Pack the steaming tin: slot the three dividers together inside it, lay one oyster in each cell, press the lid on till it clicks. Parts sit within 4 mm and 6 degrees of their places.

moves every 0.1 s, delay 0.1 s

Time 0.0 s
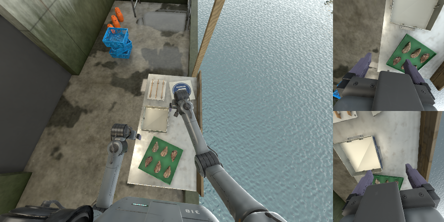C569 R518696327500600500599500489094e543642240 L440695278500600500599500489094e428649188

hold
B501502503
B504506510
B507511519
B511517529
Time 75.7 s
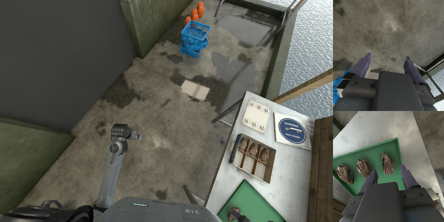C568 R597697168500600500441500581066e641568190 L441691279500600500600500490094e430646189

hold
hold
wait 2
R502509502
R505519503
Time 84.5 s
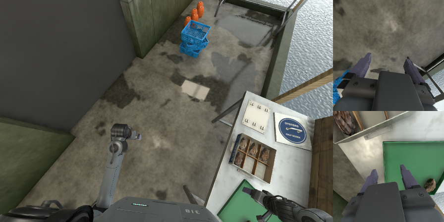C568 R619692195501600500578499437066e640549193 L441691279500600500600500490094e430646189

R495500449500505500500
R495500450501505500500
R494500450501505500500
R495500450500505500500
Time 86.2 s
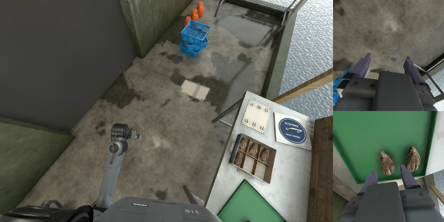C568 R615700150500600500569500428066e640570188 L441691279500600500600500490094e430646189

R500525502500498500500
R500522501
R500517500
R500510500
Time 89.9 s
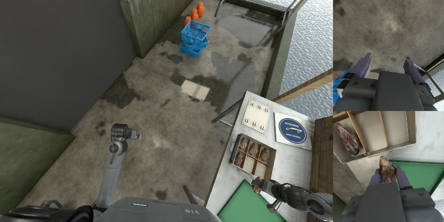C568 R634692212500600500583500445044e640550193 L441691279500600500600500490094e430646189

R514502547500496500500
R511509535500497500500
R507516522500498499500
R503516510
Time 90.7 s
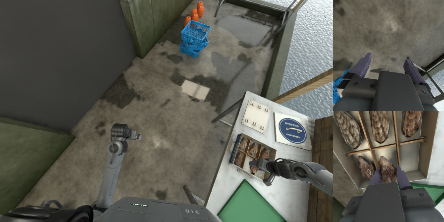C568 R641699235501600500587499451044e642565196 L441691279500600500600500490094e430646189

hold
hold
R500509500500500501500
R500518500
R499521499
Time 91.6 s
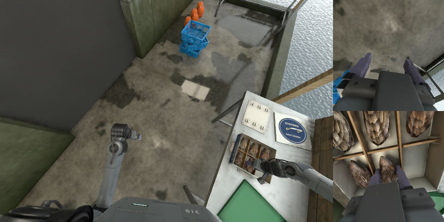C568 R641711234500600500587500451044e641575197 L441691279500600500600500490094e430646189

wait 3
R500501500500500500510
R500501500500500500506
hold
hold
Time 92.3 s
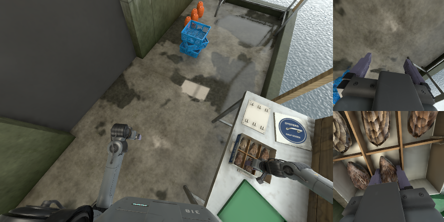C568 R641712234500600500587500451044e641577198 L441691279500600500600500490094e430646189

hold
hold
hold
hold
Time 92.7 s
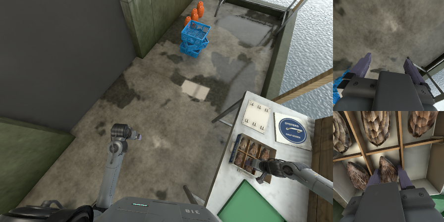C568 R641712234500600500587500451050e641577198 L441691279500600500600500490094e430646189

R500498501
R500495501
R499486501
R499474499
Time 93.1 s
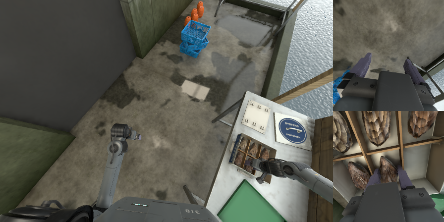C568 R641711235500600500587500451050e641574197 L441691279500600500600500490094e430646189

R500461496
R500457490500501500516
R497469473500504500500
R494486455500507501500
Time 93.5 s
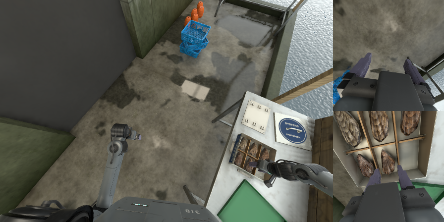C568 R641696233500600500587500450050e641561195 L441691279500600500600500490094e430646189

R493496447500508501500
R493499446500508500500
R494500447500508500500
R494500447500508500500
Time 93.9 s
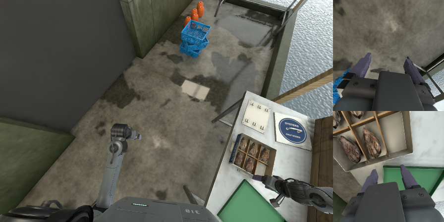C568 R638692211500600500581500441066e640549193 L441691279500600500600500490094e430646189

R494500447500507500500
R493500447500507500500
R494500446500508500500
R494500446500508500500
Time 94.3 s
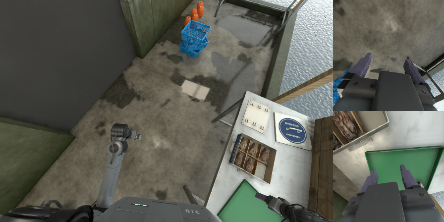C568 R636692188500600500573500432066e640547193 L441691279500600500600500490094e430646189

R494500447500508500500
R493501447501508500500
R493501446500508500500
R494500447500508500500
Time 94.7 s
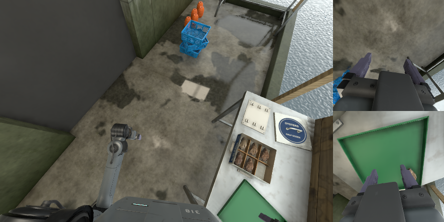C568 R633692164500600500564500423066e640553191 L441691279500600500600500490094e430646189

R494500448500508500500
R494501450500507500500
R495506461500506500500
R497511473500504500500
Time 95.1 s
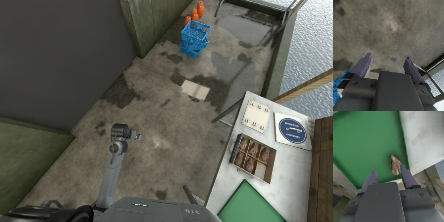C568 R630692140500600500554500416066e641566188 L441691279500600500600500490094e430646189

R498512486
R499510495
R501506499
hold
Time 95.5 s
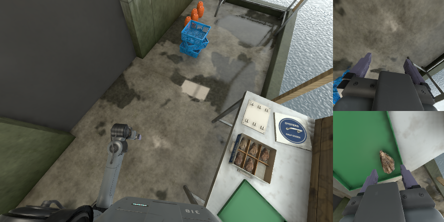C568 R629697133499600500551500414066e639576185 L441691279500600500600500490094e430646189

hold
hold
hold
R500506502500496500500
R499513503500492500500
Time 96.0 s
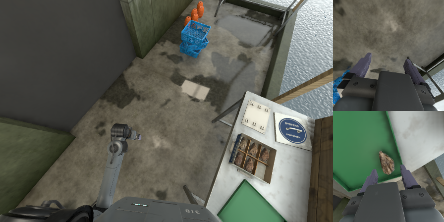C568 R629697133500600500551500414066e639576185 L441691279500600500600500490094e430646189

R499521503500492500500
R499526501500493499500
R499526500500496499500
R500521500
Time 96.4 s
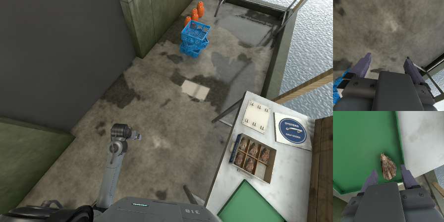C568 R629706134500600500561500421066e638582184 L441691279500600500600500490094e430646189

R501512500
R500504500500500500500
R500500500
R500500500500500500472
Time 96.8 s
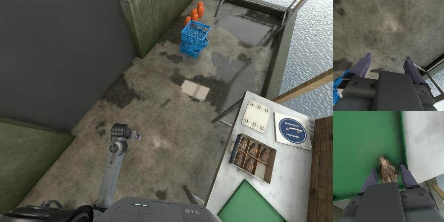C568 R629712134500600500562500421066e637587183 L441691279500600500600500490094e430646189

hold
hold
hold
hold
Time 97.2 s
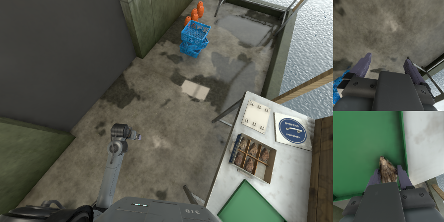C568 R629712134500600500562500421044e637587183 L441691279500600500600500490094e430646189

hold
hold
R500499500500500500492
hold
R500500500
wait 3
R500487500
R500474500
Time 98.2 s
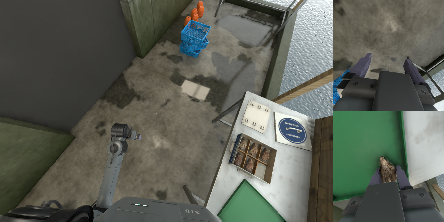C568 R629712134500600500562500421044e637587183 L441691279500600500600500490094e430646189

R503462503500499500500
R504458509
R508468525499497499500
R512482540498495498500
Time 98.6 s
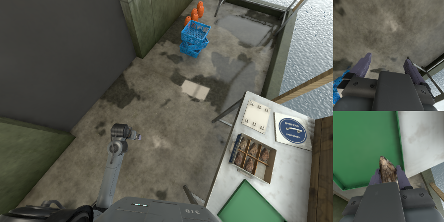C568 R630697135501600500562499422044e640574186 L441691279500600500600500490094e430646189

R514492547498494498500
R515498548498494498500
R516500548498494498500
R516500548498494498500
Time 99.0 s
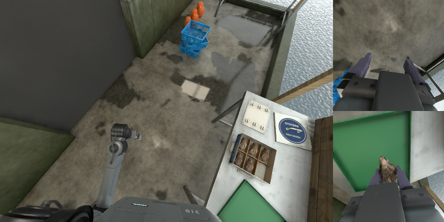C568 R636692155504600497569495427044e641556191 L441691279500600500600500490094e430646189

R516500549498495498500
R516500549498495498500
R516500548498494498500
R516500548498494497500
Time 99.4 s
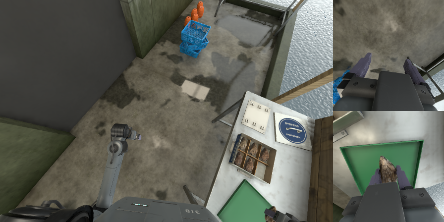C568 R643692176508600495574491434044e640548193 L441691279500600500600500490094e430646189

R516499549498494497500
R516499548497494497500
R516500548497494497500
R516500549498494498500
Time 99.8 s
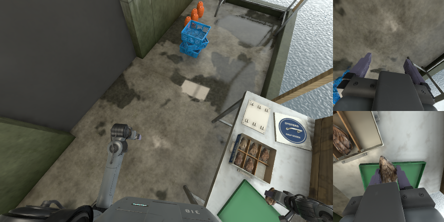C568 R650692198513599492580485442044e640548193 L441691279500600500600500490094e430646189

R516500548498494498500
R515501545498495497500
R511508534499496498500
R506514521499497499500
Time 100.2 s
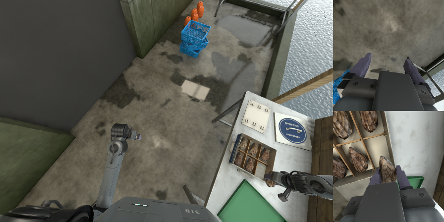C568 R657692219517598490584480449044e641555195 L441691279500600500600500490094e430646189

R503514509
R501511503
hold
hold
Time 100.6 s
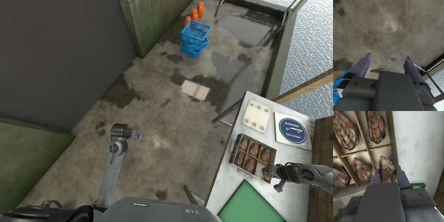C568 R659698225518598490585479452044e642564196 L441691279500600500600500490094e430646189

R500500500
hold
hold
hold
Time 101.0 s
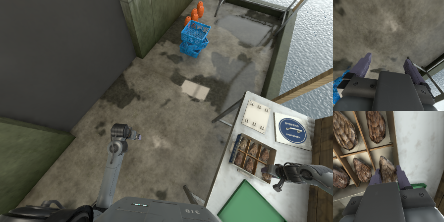C568 R659698225518598490585479452044e642564196 L441691279500600500600500490094e430646189

R501509500
R501518500
R499522499
R500520499
